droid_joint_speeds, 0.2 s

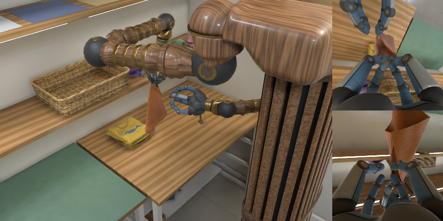R joints -68 -36 19 126 108 41 -141, 538 -77 356, 97 21 -8, -10 71 70, 33, tips 0 -27 179, 27 0 179, 0 27 179, -27 0 179. L joints 18 83 -92 105 78 -101 59, 604 -19 458, 7 20 -98, -88 47 3, 6, tips 0 13 178, 14 -1 179, 0 -13 180, -14 0 178. Torso joints 581. Base. Camera -407 936 1196, 59 -59 -55, -72 -69 -3

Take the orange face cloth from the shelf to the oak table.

[0.01, 0.26, 0.08, -0.06, 0.16, 0.10, -0.25, 0.83, 0.000, 0.000, 0.000, 0.000, 0.000, 0.000, 0.000, 0.000, 0.000, 0.000, 0.000, 0.000, 0.00, 0.00, 0.00, 0.00, 0.00, 0.00, 0.00, 1.00, 0.000, 0.000, 0.000, 0.000, 0.000, 0.000, 0.000, 0.000, 0.000, 0.000, 0.000, 0.000, 0.000, 0.000, 0.000, 0.00]
